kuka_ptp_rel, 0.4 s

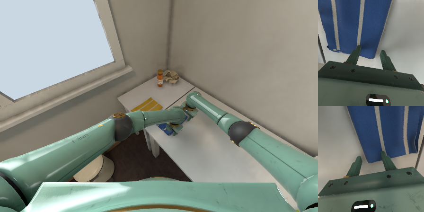R joints 48 16 -54 50 70 -86 -82, 535 -192 22, 4 4 -100, 73 68 6, 56. L joints 58 -14 -98 43 83 -81 42, 425 -80 23, 4 4 -100, -73 -68 -6, 56. Torso joints 406. Base. Head 0 52. Camera 119 0 681, 62 0 -79, 0 -100 0

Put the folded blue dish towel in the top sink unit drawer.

R: PTP_REL {A1 0.39, A2 -1.62, A3 -0.17, A4 -3.91, A5 -1.16, A6 2.92, A7 -2.07}
R: GRIP(46.1)
L: PTP_REL {A1 -0.99, A2 -1.74, A3 -0.18, A4 -4.35, A5 -1.00, A6 1.64, A7 -2.33}
L: GRIP(46.3)
